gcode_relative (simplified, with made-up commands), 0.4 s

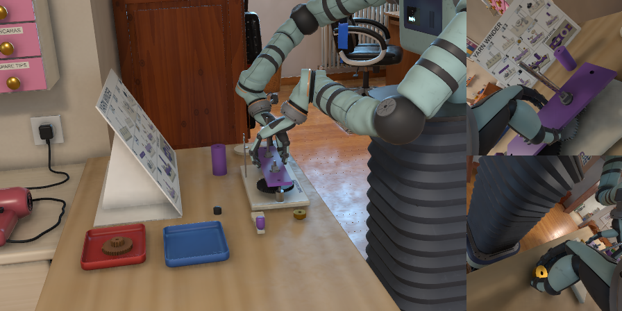R 383 -218 14, 0 0 -100, -36 93 0, 18, tips 13 22 104, 20 52 105, 5 54 105. L 434 -16 68, 0 1 -100, -100 4 0, 48, tips 12 -10 104, 20 -70 105, 5 -71 105. Base. Camera 667 1201 529, -11 -94 -34, -99 14 -6

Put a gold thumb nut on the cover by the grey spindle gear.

T1 G91 G1 X0.0 Y0.0 Z0.0 A0.0 B0.0 C0.0 S3.6
T2 G91 G1 X0.9 Y0.1 Z-13.6 A0.0 B0.0 C0.0 S33.2
